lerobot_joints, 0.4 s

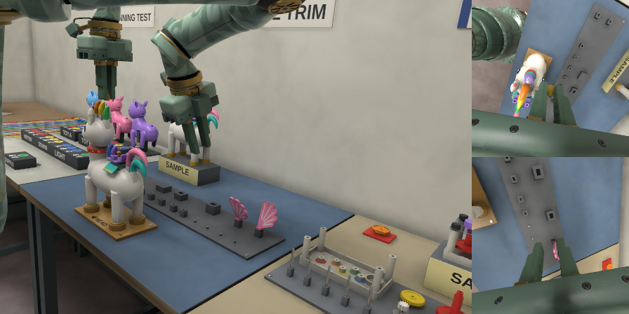R joints 108 35 -112 116 -134 84 -26, 487 -142 182, 35 -2 -94, 94 -6 35, 22. L joints 106 28 -90 112 134 -110 35, 410 80 263, 1 -1 -100, 99 11 1, 11. Torso joints 340. Base. Camera -50 -652 355, 77 59 -25, 62 -78 8
{"right_j1.pos": 108.3, "right_j2.pos": 35.4, "right_j3.pos": -111.7, "right_j4.pos": 115.6, "right_j5.pos": -133.6, "right_j6.pos": 84.0, "right_j7.pos": -25.6, "right_grip.pos": 20, "left_j1.pos": 105.8, "left_j2.pos": 28.4, "left_j3.pos": -90.5, "left_j4.pos": 112.1, "left_j5.pos": 133.6, "left_j6.pos": -109.7, "left_j7.pos": 35.4, "left_grip.pos": 10, "t1.pos": 339.7, "forward.pos": 0.0, "left.pos": 0.0, "turn_left.pos": 0.0}

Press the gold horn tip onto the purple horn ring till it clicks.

{"right_j1.pos": 108.3, "right_j2.pos": 35.4, "right_j3.pos": -111.7, "right_j4.pos": 115.6, "right_j5.pos": -133.6, "right_j6.pos": 84.0, "right_j7.pos": -25.6, "right_grip.pos": 20, "left_j1.pos": 106.2, "left_j2.pos": 29.1, "left_j3.pos": -88.9, "left_j4.pos": 118.7, "left_j5.pos": 135.4, "left_j6.pos": -109.8, "left_j7.pos": 32.2, "left_grip.pos": 0, "t1.pos": 339.7, "forward.pos": -0.1, "left.pos": 0.0, "turn_left.pos": 0.0}
